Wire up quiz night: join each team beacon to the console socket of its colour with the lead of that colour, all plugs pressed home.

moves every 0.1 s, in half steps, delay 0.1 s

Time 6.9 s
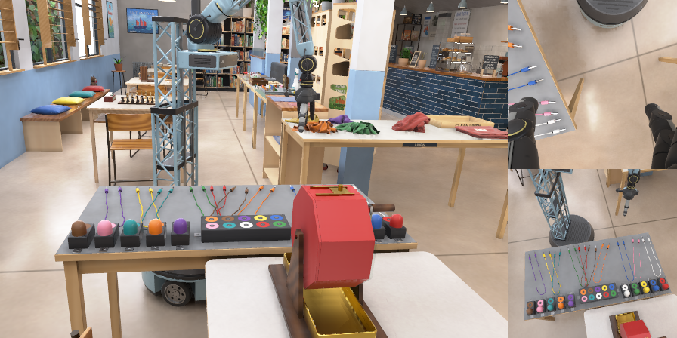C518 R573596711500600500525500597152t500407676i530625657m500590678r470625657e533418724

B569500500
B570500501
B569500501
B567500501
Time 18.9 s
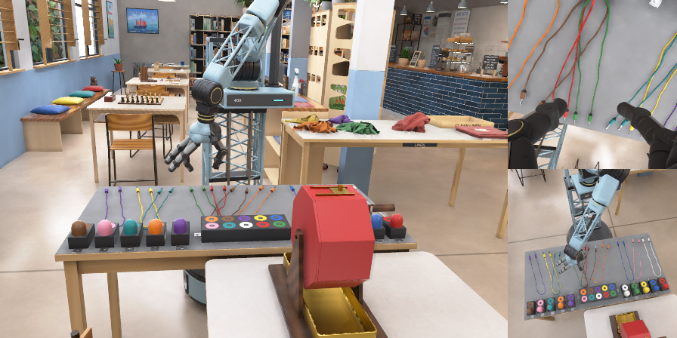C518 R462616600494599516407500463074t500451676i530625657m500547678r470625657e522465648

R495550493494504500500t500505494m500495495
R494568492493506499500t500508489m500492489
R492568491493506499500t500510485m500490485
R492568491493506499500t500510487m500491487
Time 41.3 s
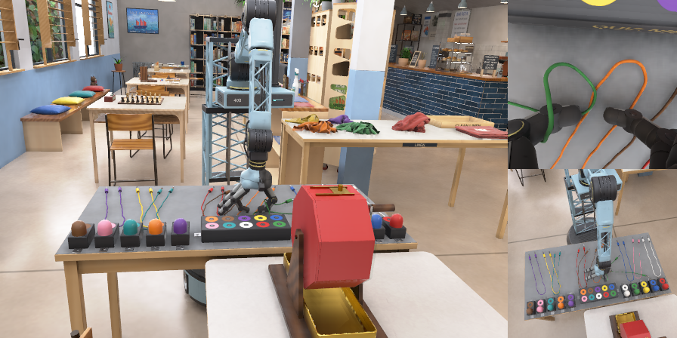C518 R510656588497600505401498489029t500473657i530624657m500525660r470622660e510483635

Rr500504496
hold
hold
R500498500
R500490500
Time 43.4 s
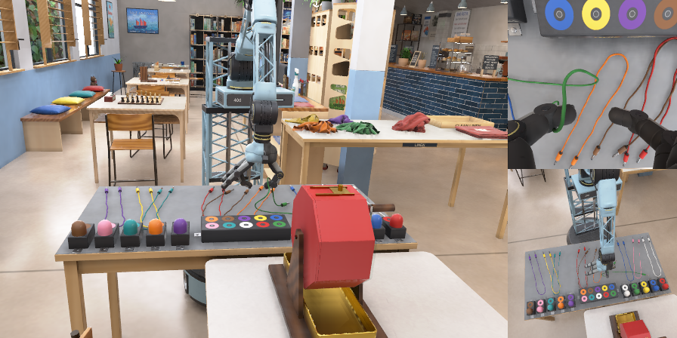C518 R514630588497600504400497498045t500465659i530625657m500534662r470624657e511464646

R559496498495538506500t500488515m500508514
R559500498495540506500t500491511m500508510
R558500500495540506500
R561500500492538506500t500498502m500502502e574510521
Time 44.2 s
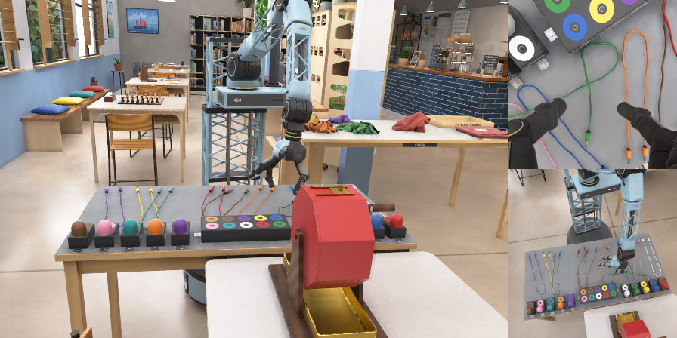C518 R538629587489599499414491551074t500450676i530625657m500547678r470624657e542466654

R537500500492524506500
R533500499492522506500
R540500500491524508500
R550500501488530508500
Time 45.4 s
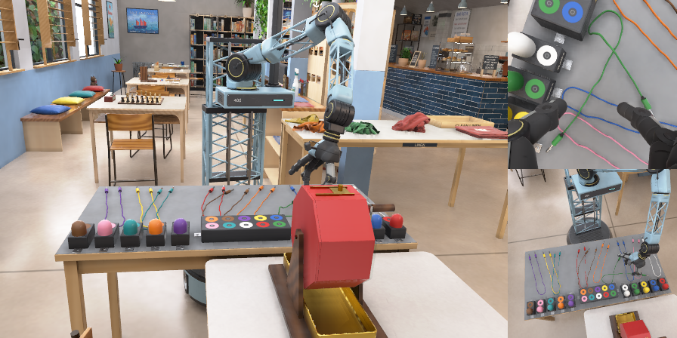C518 R565629586475596489461501592074t500450676i530625657m500547678r470624657e586483678

R551500499494532492500e545544536
R552500500495536488500e545550533
R551500499499536483500e542554531
R549500498501532480500e540562527
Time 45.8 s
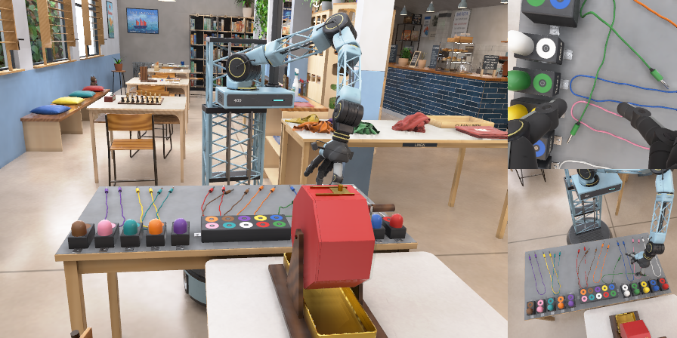C518 R577629586480598491488507599074t500450676i530625657m500547678r470624657e598494687

R545500497504530477500e534566519
R541500496507528474500e528566513
R534500497507524477500e522560508
R525502498507520480500e519560508
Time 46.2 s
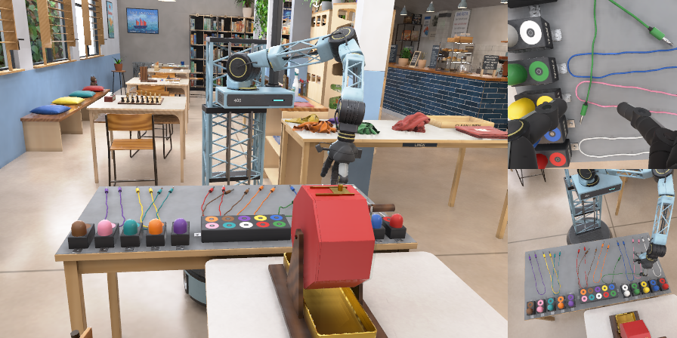C518 R585629586493600496507504600074t500450676i530625657m500547678r470624657e603504690

R523502498506516481500e524580515
R514502499505512485500e529608525
R511502499503508490500e526620528
Re516590519
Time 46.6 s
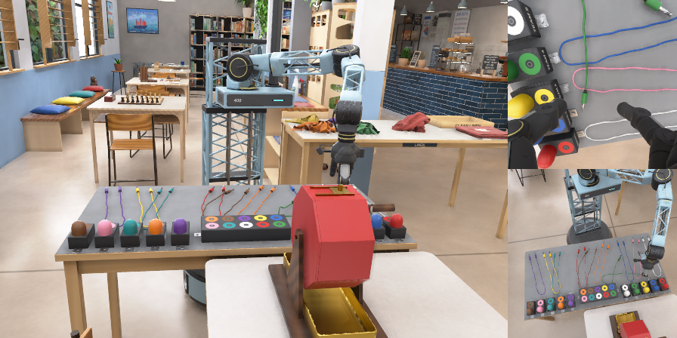C518 R590629585504600500519499598074t500450676i530625657m500547678r470624657e610527695

R500502500
hold
hold
hold
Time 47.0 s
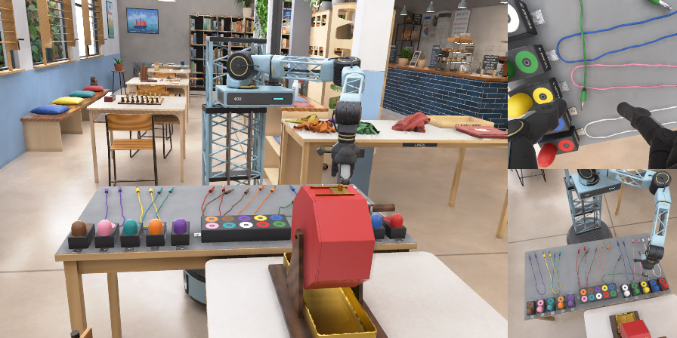C518 R591629585505600500519499598074t500450676i530625657m500547678r470624657e610532696

hold
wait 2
R498498499
R496498499
hold
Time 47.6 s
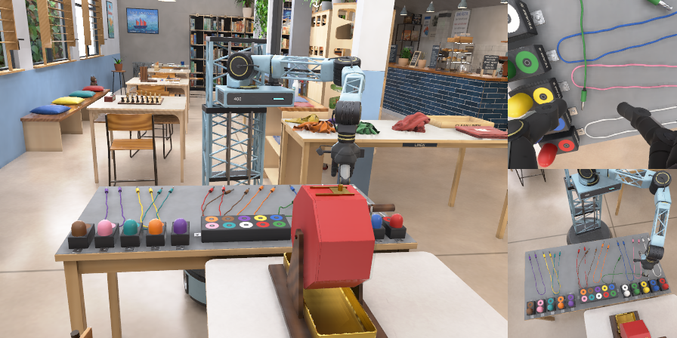C518 R590629585505600500519499598074t500450676i530625657m500547678r470624657e610532695

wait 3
R498500499
R493500499497498500500
R487502497497496500500
R481502497496496502500e498478499
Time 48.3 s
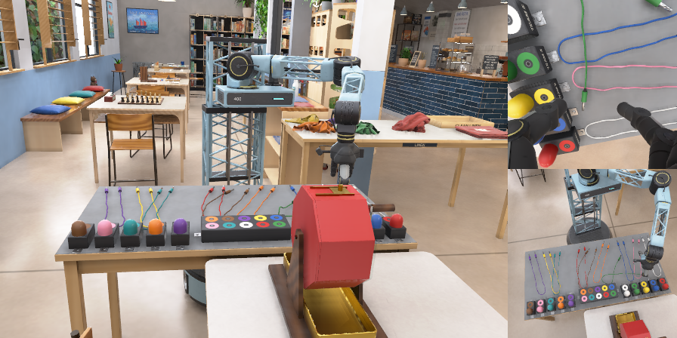C518 R589629585505600500518499598074t500450676i530625657m500547678r470624657e610532695

R475504495496496505500e495468490
R471502496496494505500e495466493
R466504497495490506500e495470493
R463506497493490508500e495466496
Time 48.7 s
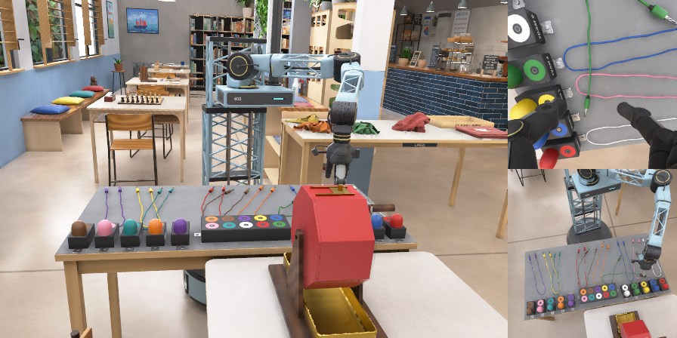C518 R585630584503600497515502599074t500450676i530625657m500547678r470624657e609527694

R459506499493488508500e494462495
R458506503492486509500e494458498
R456506505494484510500e491452495
R457506508492482512500e488446492
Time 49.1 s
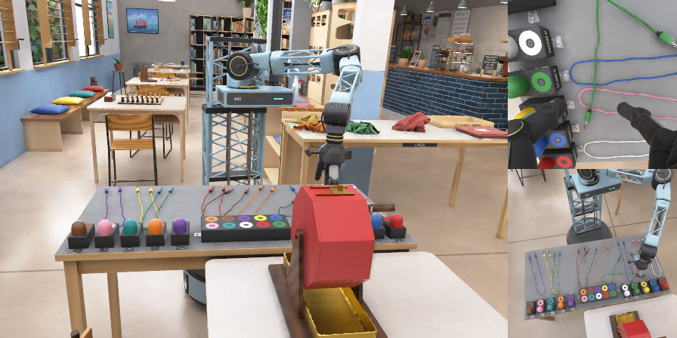C518 R577631584499600493506508600074t500450676i530625657m500547678r470624657e608520693

R455506509494480513500e488448495
R459506514494476513500e487446497
R460506519494474513500e486444498
R463504521494472516500e483440498
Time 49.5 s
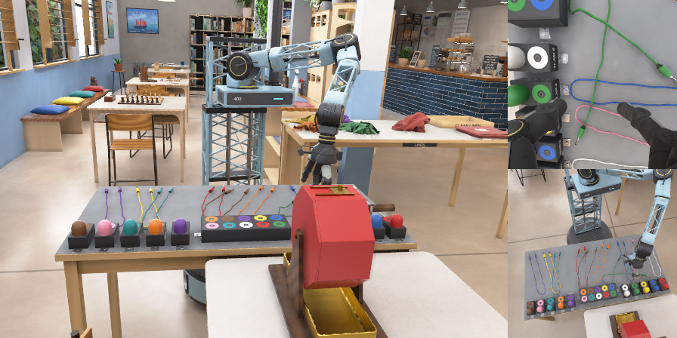C518 R567633586491599486488513598074t500450676i530625657m500547678r470624657e605505691

R468502522494470516500e482438500
R475500523494466516500e479438497
R479498527496464517500e477440499
R485496527496462517500e476436503
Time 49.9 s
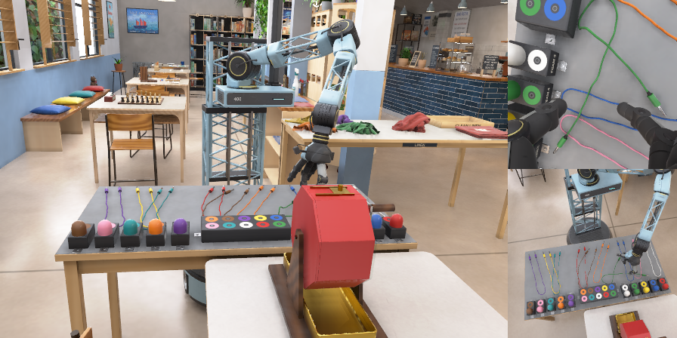C518 R561633591485597479464514592074t500450676i530625657m500547678r470624657e600492691

R492492528494460516500e475438505
R501488527495460515500e475440505
R509484526495458515500e474440506
R515482526493456515500e471442506
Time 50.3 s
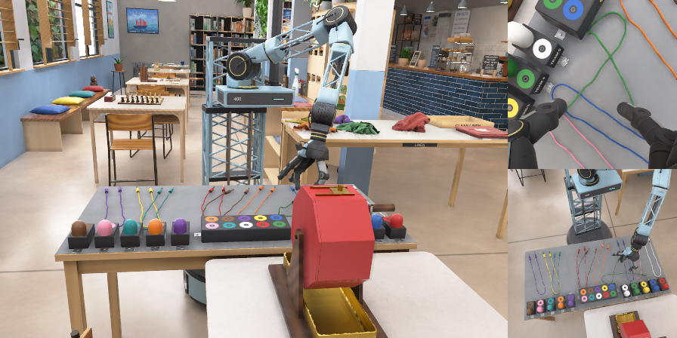C518 R560632596481594471438512578074t500450676i530625657m500547678r470624657e594479691

R519480524491456513500
R524476524492456512500
R530472523491456511500
R536470523489458509500
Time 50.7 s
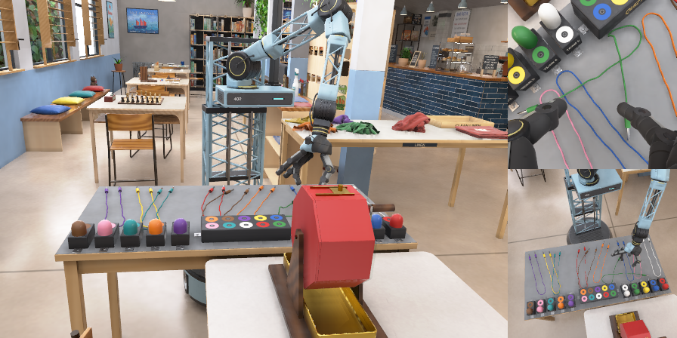C518 R564627601484590460416508553074t500450676i530625657m500547678r470624657e587467693

R537468521489460509500
R540466521489462509500
R541466520488462508500
R541466520488464505500
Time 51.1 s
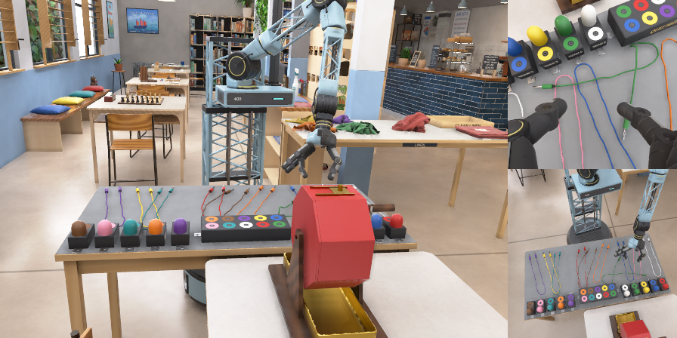C518 R573620605490586449404505527074t500450676i530625657m500547678r470624657e582458696

R538466517488468505500e471464506
R538466517489472504500e474468509
R535468517489474504500e477472509
R529472515490478502500e479476506
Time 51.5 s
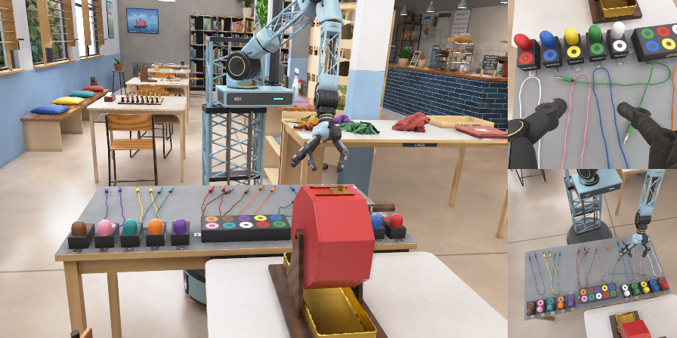C518 R581613608500581441400503504074t500450676i530625657m500547678r470624657e577452698

R526476512492482503500e482480503
R521480510493484502500e485484503
R518484507494488500500e487488502
R509490505497492500500e492492501
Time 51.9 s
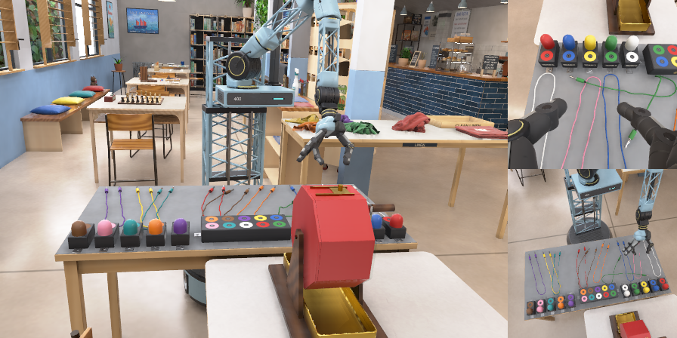C518 R586608610506577437400500491074t500450676i530625657m500547678r470624657e574448699

Re494496498
R502500501
R500500500
hold
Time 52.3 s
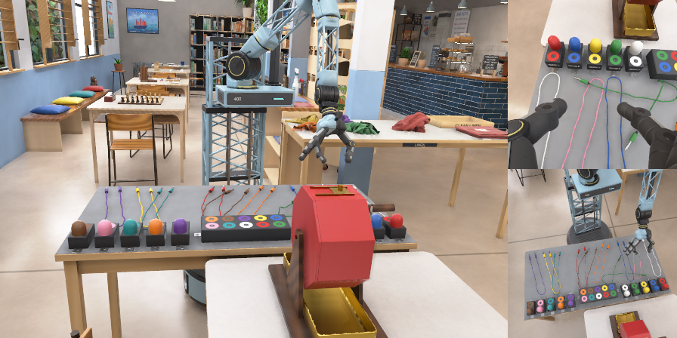C518 R587607611507577436401500489074t500450676i530625657m500547678r470624657e573448699

hold
R501504498498510499500
R502508494496520499500
R507514492493530499500
R509514489491534498500
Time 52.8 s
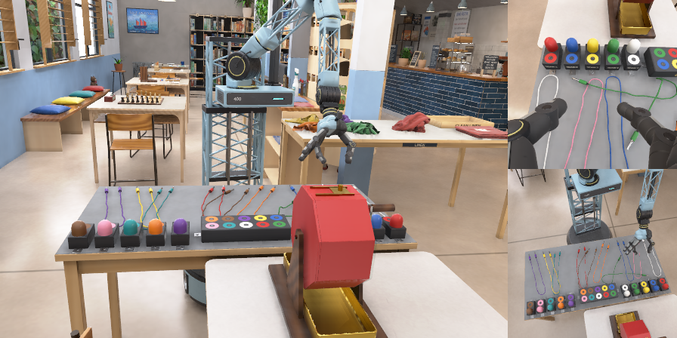C518 R587609610502576435400501498074t500450676i530625657m500547678r470624657e581452704

R507514492493532499500
R505510491493528499500
R504510493496524499500
R504508493496520499500
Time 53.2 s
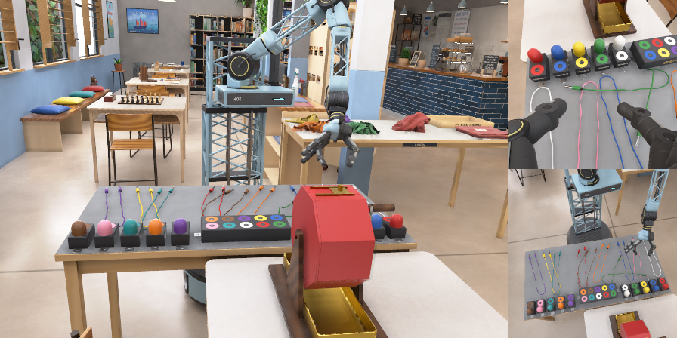C518 R588611608490573433401502517074t500450676i530625657m500547678r470624657e593461714

R505506494496518499500e548554557
R503506497496516499500e526532525
R501506496496514499500
R501506496497514500500
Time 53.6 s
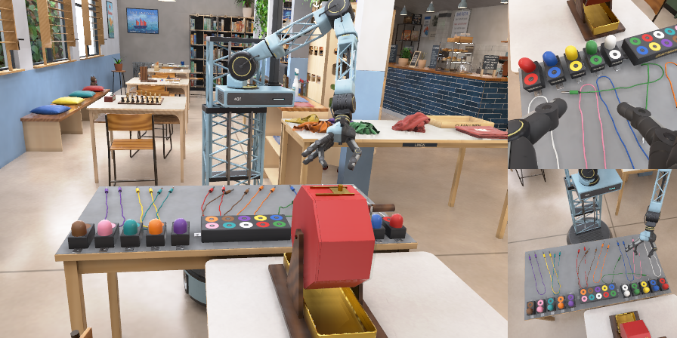C518 R589612607482572433404504529074t500450676i530625657m500547678r470624657e603471725

R502506494497514500500
R504508493497518497500
R503514490495528493500
R506518487496536489500
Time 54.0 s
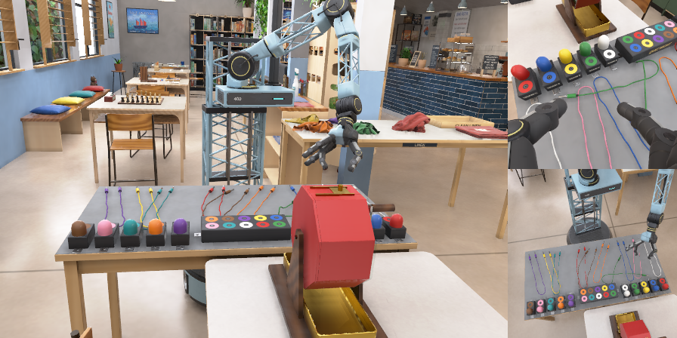C518 R589614606474570434409506541074t500450676i530625657m500547678r470624657e599470714

R506522484497538485500
R507522482499534483500
R509520484500530482500
R506518484500524482500
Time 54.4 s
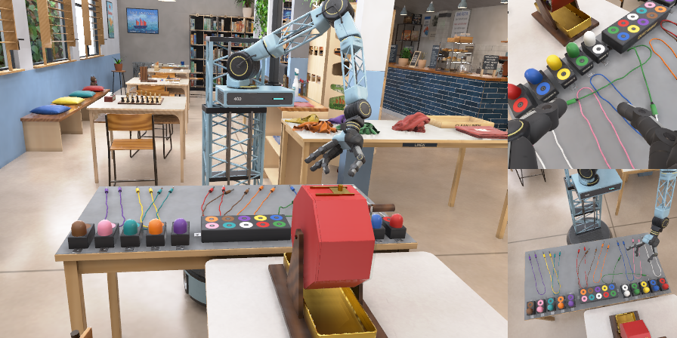C518 R591619603465572440424515563074t500450676i530625657m500547678r470624657e595471703

R502514486502520483500
R502514489503518481500
R505518485504522477500
R504522483505524473500
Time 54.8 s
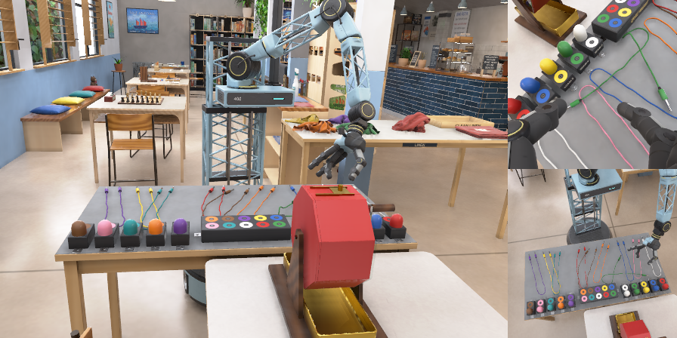C518 R591621601466576445435523572074t500450676i530625657m500547678r470624657e593472698

R504522480506526471500
R504522483509526471500
R504520480512526471500e453494436
R504520480512526471500e445494432
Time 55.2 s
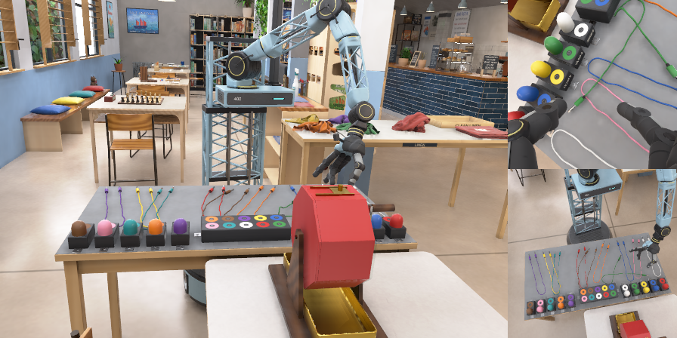C518 R593627597473585455457531585074t500450676i530625657m500547678r470624657e584471684

R503520481513524469500e435494426
R502520483515524471500e426494420
R502520483516524472500e423500418
R504522483518526473500e419506417
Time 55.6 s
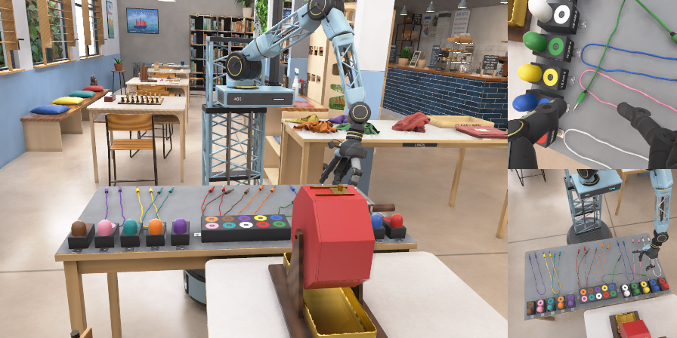C518 R594630594482592465477531592074t500450676i530625657m500547678r470624657e575470674

R503524484521526473500e413512417
R502522483521526473500
R502520483522524474500
R503518481521524476500
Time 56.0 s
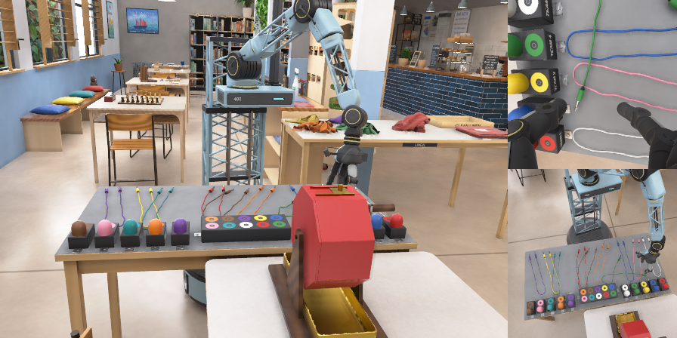C518 R595635590496598481503519598074t500450676i530625657m500547678r470624657e555474655

R502522483522526477500
R503522484522526477500
R502522486522524477500e401550431
R500518487520520480500e405550439
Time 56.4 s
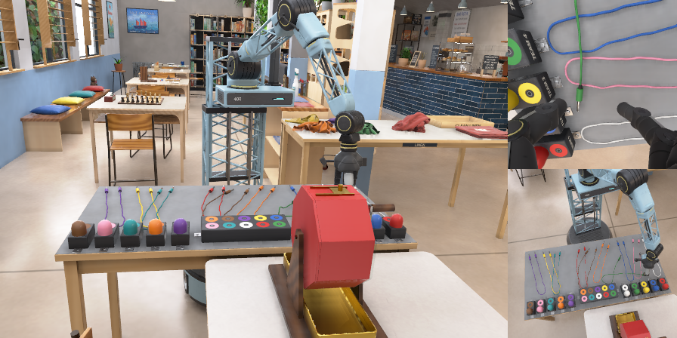C518 R596639587509599495523503597074t500450676i530625657m500547678r470624657e538482642

R499514492516516485500e424540456
R502508494509510489500e451526474
hold
hold
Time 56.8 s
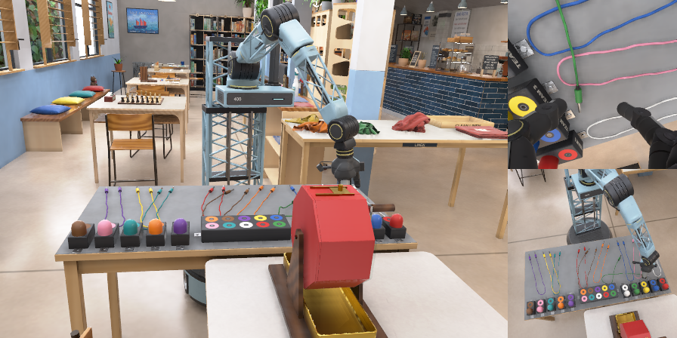C518 R596642585518598502532492594074t500450676i530625657m500547678r470624657e527488636

hold
hold
hold
R499502502
hold
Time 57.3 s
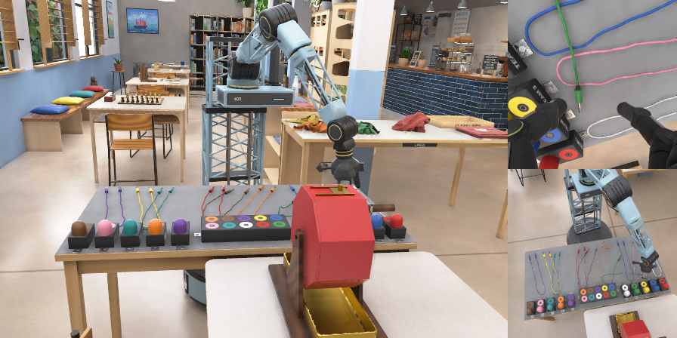C518 R596642585519598502532492594074t500450676i530625657m500547678r470624657e527488636

hold
hold
R505518504500496500500e495520490
R508538507500494500500e490540481
R503548505502492501500e483550477
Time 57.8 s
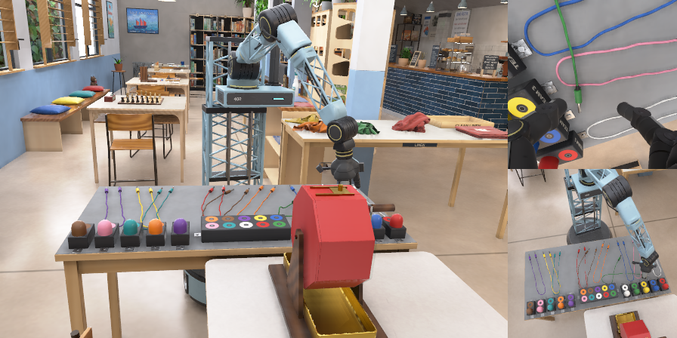C518 R597644586519598503530492595074t500450676i530625657m500547678r470624657e526492634

R500540503500492500500e480544480
R499526507e483530486
R501516511e490514494
R506506518e494502498
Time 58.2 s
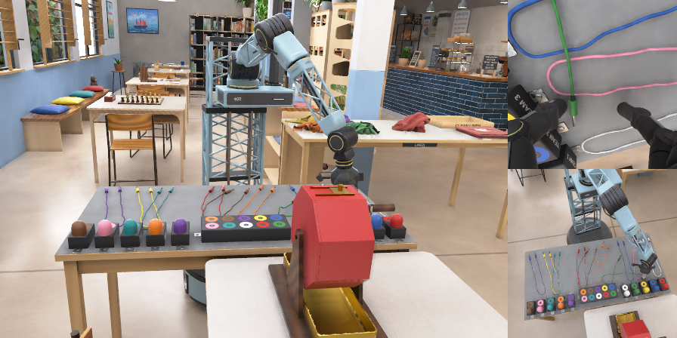C518 R597651586518598503526492596074t500450676i530625657m500547678r470624657e523498631

R508504525e496500499
R508504528e496500499
R505504525t500502500e494504498
R503504518e494504498
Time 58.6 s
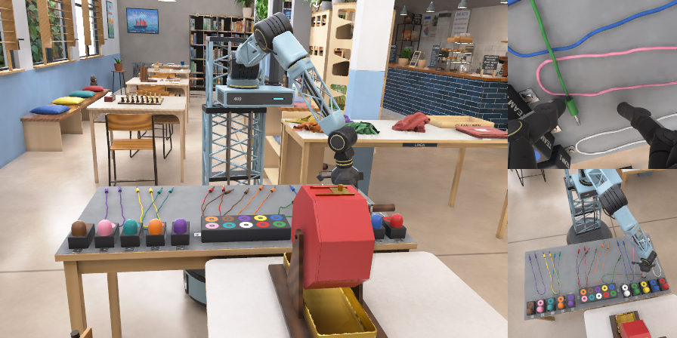C518 R598651590518598502527493596076t500449676i530625657m500547678r470624657e523497631

Rt500503500e494504498
hold
Rt500504500
hold
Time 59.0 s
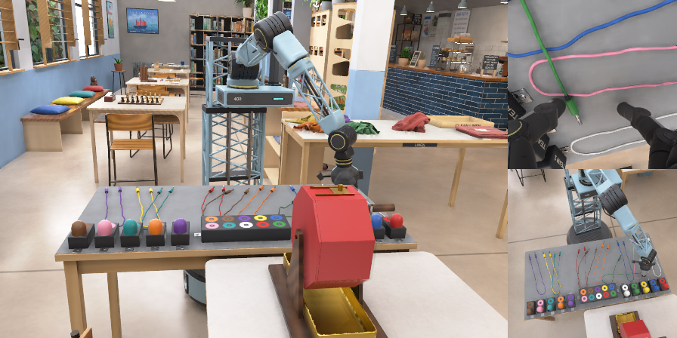C518 R599651592518598502527493596076t500448676i530625657m500547678r470624657e522496631

R500504500t500504499m500497496
R499504492497500500500t500507494m500493491
R497508485494500500500t500510489m500491487e500508497
R499516483492500501500t500511484m500490486e503512497
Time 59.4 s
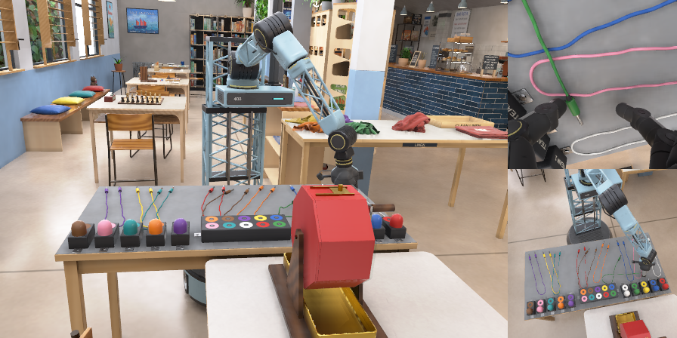C518 R598652591518598501526494596064t500454673i530625657m500541672r470624657e523497631

R497520482493500502500t500511487m500490491e508516497
R499520486t500508492m500490496
R499516489t500505497m500490499
R497512492t500503499m500494499
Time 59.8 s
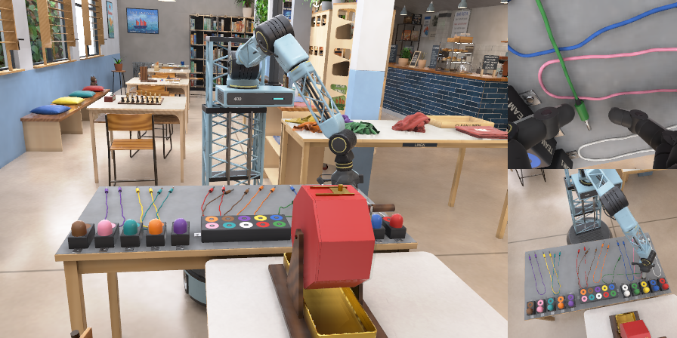C518 R598655588517599497526498596041t500466659i530625657m500530661r470624657e524499631

R498506490t500503501m500495500
R500504494t500505502m500496500
R500502494t500506501i500499501
R498502493t500505500
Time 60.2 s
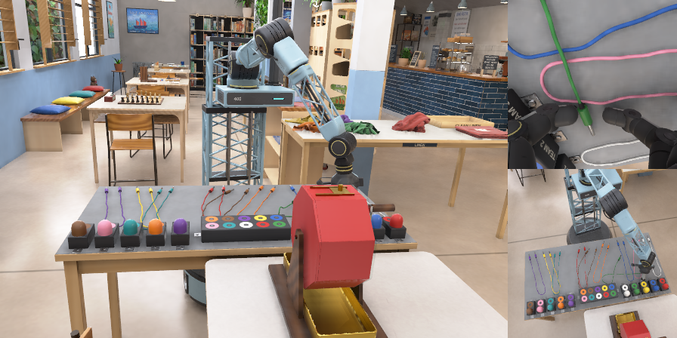C518 R598657586517599497526498596030t500470658i530626655m500523660r470624657e524502630

Rt500504500
R498502496t500499500m500499500
R498502499t500501499i500496504m500494498r500498502
Rt500504498i500493506m500490496r500493506
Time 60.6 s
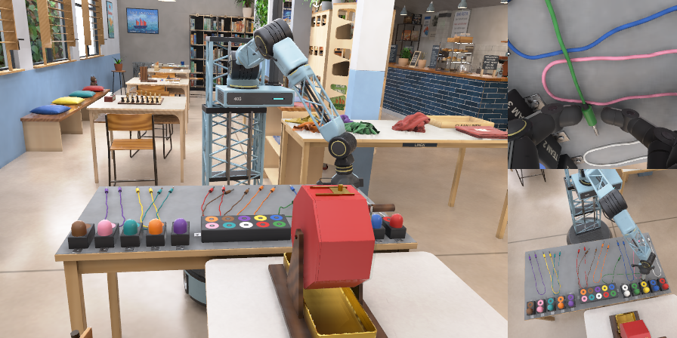C518 R598657585517599497526498596023t500475658i530626655m500521660r470624657e523502630

Rt500506497m500488494
Rt500500501i500499501m500501502r500503498
R498500496497488500500t500502502m500502504
R495498493497474500500t500499502m500503503
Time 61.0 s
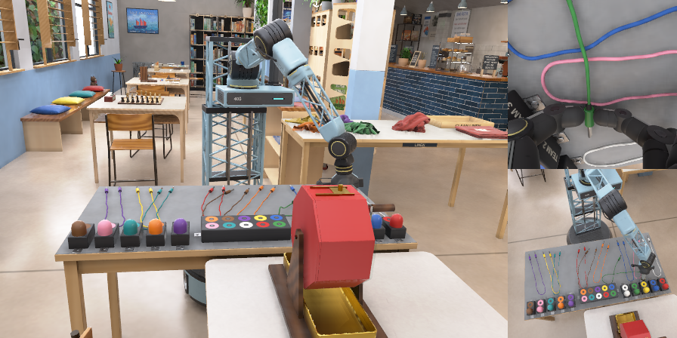C518 R597657585517599498527497596010t500478656i530625656m500511656r470619662e523503630

R494498495498468499500t500502500i500495504m500496499r500499501
R495502496500466500500t500504498i500493506m500492496r500493506
R500502500500466500500t500505498i500493506m500492497
R500502500498468499500t500501500i500501500m500502501r500503497
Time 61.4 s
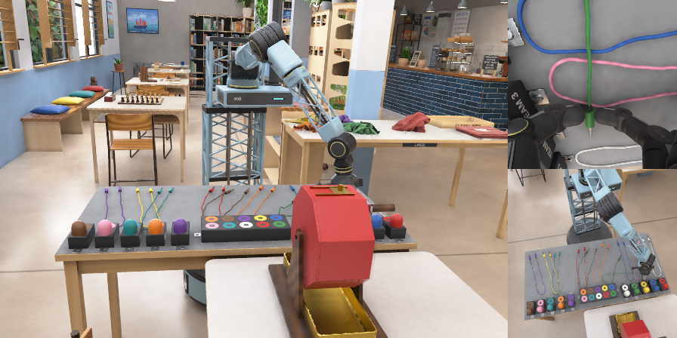C518 R597657584517599501507498600009t500479657i530624657m500511658r470622660e518506628

R498502499498478499500t500502500i500499501m500499501r500504497
Rt500503499i500494505m500497499r500499501
Ri500493506r500493506
Rt500503499i500493506r500494505
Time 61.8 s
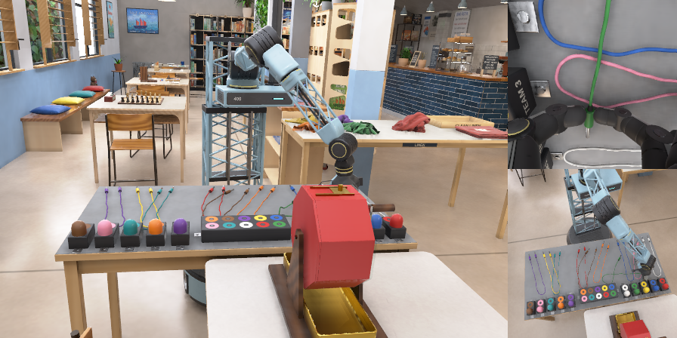C518 R597657584517599504492498600008t500480657i530624658m500511659r470621661e515509627

Ri500493506r500495504
hold
R500498500t500503499i500493506m500496499
R500492500
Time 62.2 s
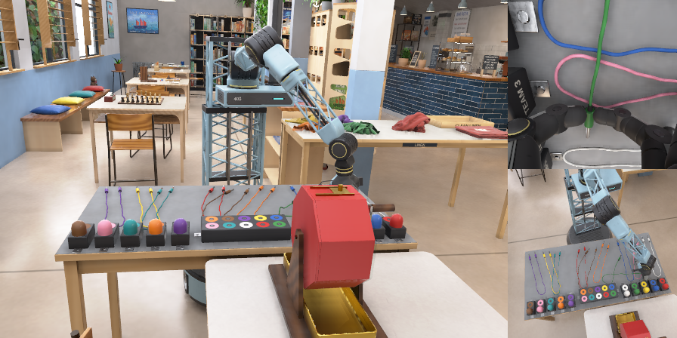C518 R597657584516599504492497600007t500481657i530622659m500511659r470615665e515509627

R500482500t500503499i500492506r500499501
R500474500t500504499i500493505m500495498r500498501
R500466500i500493505m500494497
R500464500t500505498i500492505m500493496r500497502
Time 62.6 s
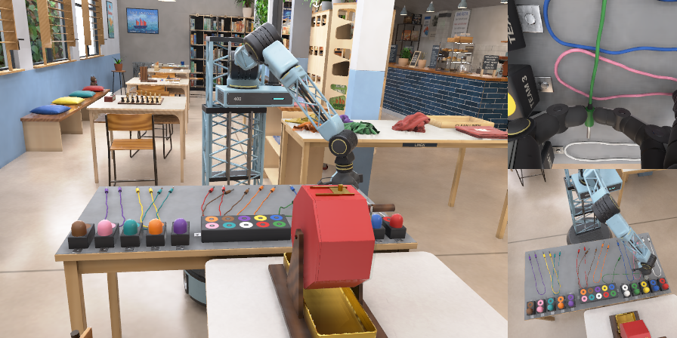C518 R596652584517599503492498600006t500481658i530614666m500511660r470612667e514505627

R500474500t500506498i500492505m500492496r500493505
Ri500492505r500492505
Ri500492505r500494504
Ri500492505r500497502
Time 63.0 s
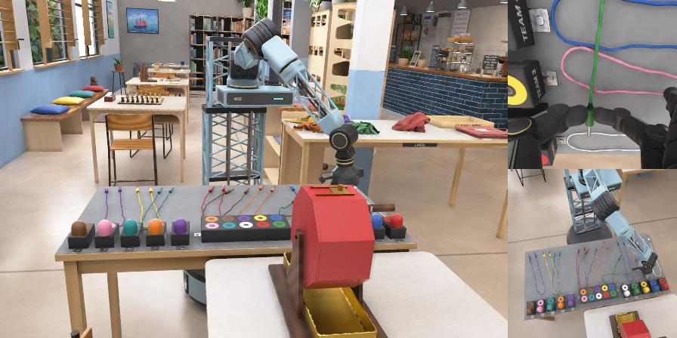C518 R596649584517599503491498600006t500482658i530605671m500511660r470605672e513503628

Ri500494503r500497502
Rr500498501
R500498500
R494482495492496503500i500497501
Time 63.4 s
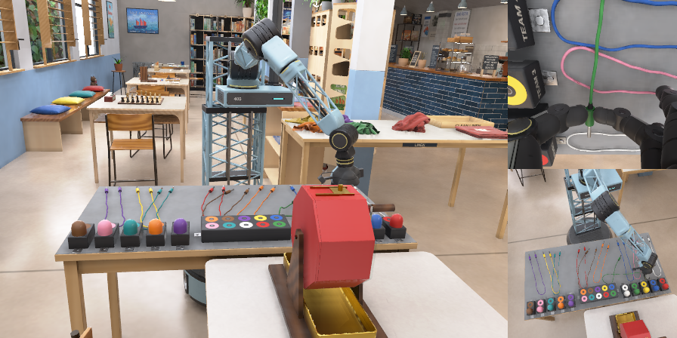C518 R596649584517599503491498600006t500482658i530598675m500511660r470603673e513503628

R486462488482490508500i500497501r500499500
R482446484475486513500
R480446483473484519500r500498501e563414543
R482454482470484522500r500496502e582418552
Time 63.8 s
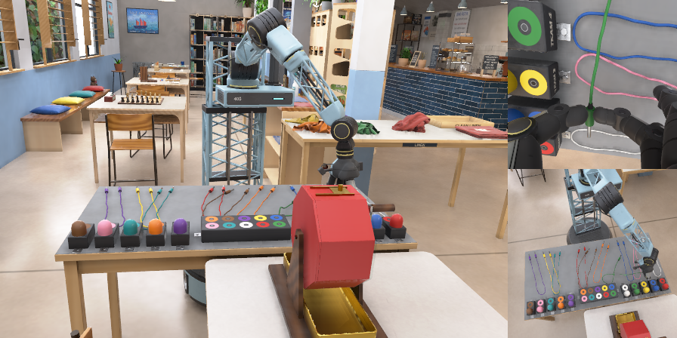C518 R593640581509599490483512598006t500482658i530595676m500511660r470601674e520489633

R485460484469484526500e591430557
R486468488471486528500
R486474488471488528500
R486476488472490529500
